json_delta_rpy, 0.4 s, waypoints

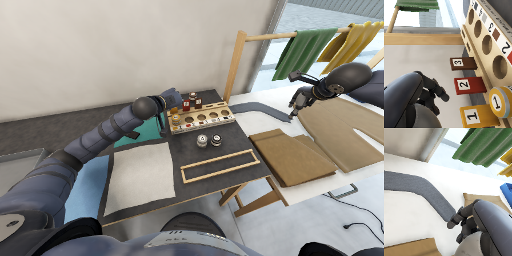R 560 -369 1033, 0 1 -100, 94 -35 0, 38, tips 15 10 124, 15 83 126, 6 44 74, -10 40 66, -22 39 60. L 597 140 1002, 70 29 -65, -49 86 -14, 36, tips 15 -11 124, 15 -82 126, 6 -43 74, -10 -40 66, -22 -39 59. Base. Head 5 50. Camera 127 7 1391, 64 6 -77, 9 -100 0

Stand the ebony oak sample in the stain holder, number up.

{"right": {"position": {"x": 0.0, "y": -0.4, "z": -0.2}, "thumb": {"thumb_x": 0.0, "thumb_y": 0.2, "thumb_z": 0.0}, "middle": {"middle_x": 0.0, "middle_y": 0.0, "middle_z": 0.1}, "ring": {"ring_x": 0.0, "ring_y": -0.1, "ring_z": 0.0}, "little": {"little_x": -0.1, "little_y": 0.1, "little_z": 0.1}}, "left": {"position": {"x": -41.7, "y": 95.2, "z": -13.0}, "rotation": {"roll": -13.3, "pitch": 16.7, "yaw": 11.9}, "grip": 0.39, "thumb": {"thumb_x": 0.0, "thumb_y": 0.5, "thumb_z": 0.0}, "index": {"index_x": 0.0, "index_y": -1.8, "index_z": 0.0}, "middle": {"middle_x": 0.0, "middle_y": -0.6, "middle_z": 0.1}, "ring": {"ring_x": 0.0, "ring_y": 0.0, "ring_z": -0.4}, "little": {"little_x": 0.3, "little_y": 0.0, "little_z": -0.5}}, "head": {"pan": 0.1, "tilt": 0.0}}
